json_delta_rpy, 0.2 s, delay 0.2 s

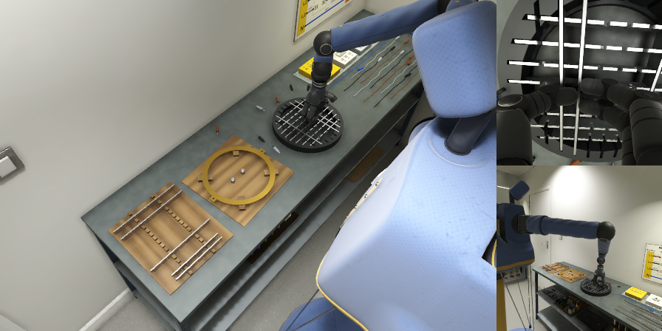R 610 -549 32, -1 0 -100, 4 100 0, 1, tips 0 -13 158, 15 10 159, -15 10 159. Camera 45 555 1233, 40 -47 -79, -76 -65 0

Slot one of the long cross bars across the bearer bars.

{"arm": {"position": {"x": 0.2, "y": 2.9, "z": 13.0}, "rotation": {"roll": 0.2, "pitch": 0.0, "yaw": 0.5}, "grip": 0.05, "index": {"index_x": 0.0, "index_y": 1.2, "index_z": 0.1}, "middle": {"middle_x": 0.0, "middle_y": 1.8, "middle_z": 1.0}}}
